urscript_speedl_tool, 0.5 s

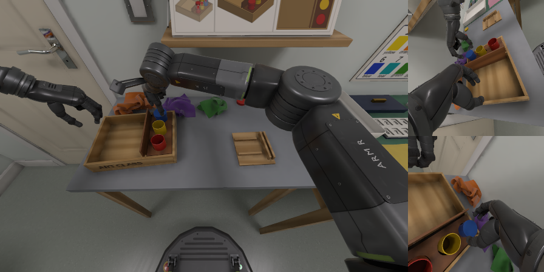R -174 351 410, 1 100 3, -58 -2 82, 55, tips 15 12 125, 23 81 126, 6 81 125, -10 40 66, -22 39 60. L -371 328 315, 0 100 0, -91 0 -42, 35, tips 15 -22 124, 24 -71 125, 6 -72 125, -10 -40 66, -22 -39 59. Base. Head 0 42. Camera 469, 0 79 62, 100 0 0

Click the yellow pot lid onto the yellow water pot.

speedl(in_tool([-0.044, -0.068, 0.002, 0.01, 0.02, 0.20]), a=5) # right
rq_move(93) # right
set_thumb([0.000, -0.005, 0.000]) # right
set_index([0.000, 0.008, 0.000]) # right
set_middle([-0.001, 0.008, 0.000]) # right
set_ring([0.000, 0.000, 0.000]) # right
set_little([0.000, 0.000, 0.000]) # right
speedl(in_tool([0.000, 0.000, 0.000, 0.00, 0.00, 0.00]), a=5) # left
rq_move(162) # left
set_thumb([0.000, 0.000, 0.000]) # left
set_index([0.000, 0.000, 0.000]) # left
set_middle([0.000, 0.000, 0.000]) # left
set_ring([0.000, 0.000, 0.000]) # left
set_little([0.000, 0.000, 0.000]) # left
set_base([0.000, 0.000, 0.000])
set_head([0.00, 0.00])
